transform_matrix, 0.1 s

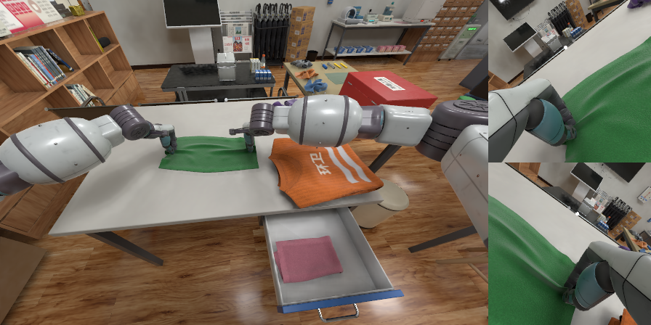R 770 -86 831, 0 0 -100, 100 3 0, 0, tips 19 44 154, 25 65 155, 6 64 154. L 800 269 823, 0 0 -100, -99 14 0, 0, tips 21 -46 154, 27 -66 155, 5 -64 154. Base. Head -6 49. Camera 225 -8 1349, 66 -6 -75, -10 -100 0
right matrix: -0.029 1.000 0.001 0.770 1.000 0.029 -0.005 -0.086 -0.005 0.001 -1.000 0.831; gripper: 0.000; thumb: 0.019 0.044 0.154; index: 0.025 0.065 0.155; middle: 0.006 0.064 0.154
left matrix: -0.141 -0.990 -0.004 0.800 -0.990 0.141 0.002 0.269 -0.002 0.005 -1.000 0.823; gripper: 0.000; thumb: 0.021 -0.046 0.154; index: 0.027 -0.066 0.155; middle: 0.005 -0.064 0.154
base: 0.000 0.000 0.000
head: -0.098 0.851

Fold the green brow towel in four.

right matrix: -0.021 1.000 0.001 0.772 1.000 0.021 -0.005 -0.086 -0.005 0.001 -1.000 0.847; thumb: 0.024 0.074 0.142; index: 0.029 0.044 0.146; middle: 0.007 0.057 0.150
left matrix: -0.124 -0.992 -0.004 0.799 -0.992 0.124 0.002 0.270 -0.002 0.005 -1.000 0.838; thumb: 0.025 -0.077 0.141; index: 0.028 -0.047 0.147; middle: 0.006 -0.054 0.149
head: -0.099 0.852
